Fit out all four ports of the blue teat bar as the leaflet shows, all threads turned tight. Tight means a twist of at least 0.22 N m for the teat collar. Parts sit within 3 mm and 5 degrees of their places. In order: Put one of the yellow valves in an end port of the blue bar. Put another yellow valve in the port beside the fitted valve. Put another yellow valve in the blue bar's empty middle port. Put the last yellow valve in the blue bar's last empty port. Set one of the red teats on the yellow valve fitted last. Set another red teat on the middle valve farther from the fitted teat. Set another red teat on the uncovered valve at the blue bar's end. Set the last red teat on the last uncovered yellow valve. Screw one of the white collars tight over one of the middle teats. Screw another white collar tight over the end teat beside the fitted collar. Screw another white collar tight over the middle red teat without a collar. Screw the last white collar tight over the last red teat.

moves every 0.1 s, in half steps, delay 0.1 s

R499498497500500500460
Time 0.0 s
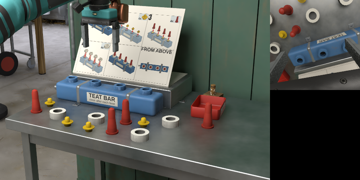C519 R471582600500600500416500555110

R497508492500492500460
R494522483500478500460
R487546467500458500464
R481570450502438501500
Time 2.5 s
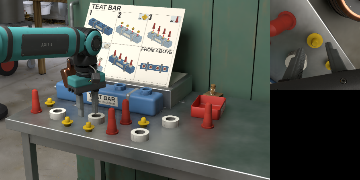C519 R462628573500600500422500438040

R500540500
R500540500
R498532499
R498526499
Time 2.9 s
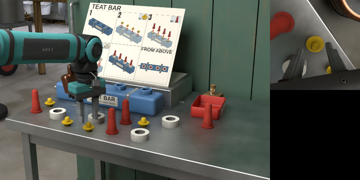C519 R462634573500600500422500438040

R499516497
hold
hold
R498498499
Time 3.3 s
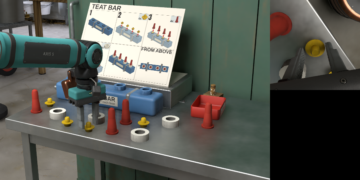C519 R462638573500600500422500438040

hold
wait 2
R499498497500500500471
hold
hold
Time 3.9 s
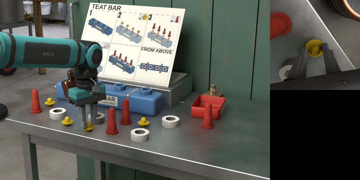C519 R462638573500600500422500438018

hold
hold
R500498500500500500495
hold
hold
R499498497
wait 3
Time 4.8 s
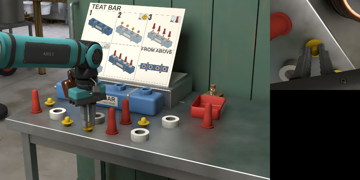C519 R462638573500600500422499438016

R498480499
R502460501
R512430509
R524412520
R547408540
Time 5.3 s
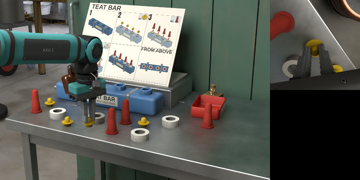C519 R462632574500600500422500438016

R566418556
R582438569
R591452575
R594464578
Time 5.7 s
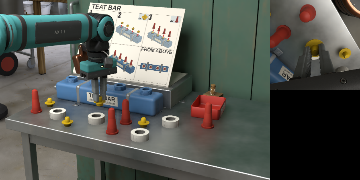C519 R472618583499600500422499438016

R595470581
R597474581
R597478581
R593482580
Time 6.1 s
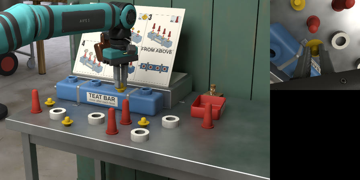C519 R489612597499600500422499438016

R587488573
R567498559
R547506540
R524506520
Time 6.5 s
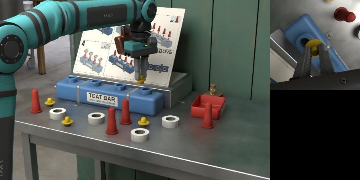C519 R505610611499600499422499438016

hold
hold
hold
R498512499
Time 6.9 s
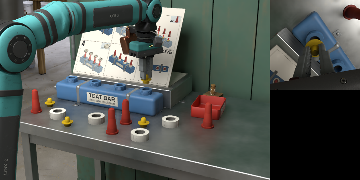C519 R508611613500600500422499438016

R498524499
R498530499
R498524499
R496520499
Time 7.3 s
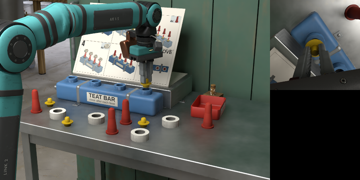C519 R508615613500600500422499438016

R498518499
R498516499
R498514499
R499510497
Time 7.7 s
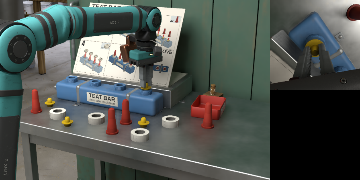C519 R508619613500600500422499438016

R499506497
hold
hold
R498502499500500500524
hold
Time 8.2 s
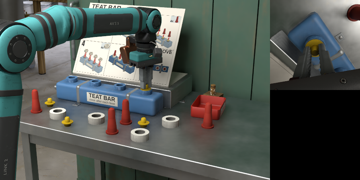C519 R508619613500600500422499438016

hold
hold
hold
hold
R498486499501520498500
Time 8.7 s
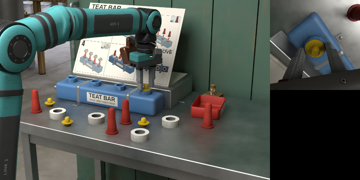C519 R508620613499600500422499438040

R498478495501544498500
R497480475500574500500
R495492453500598500500
R494504435500612500500
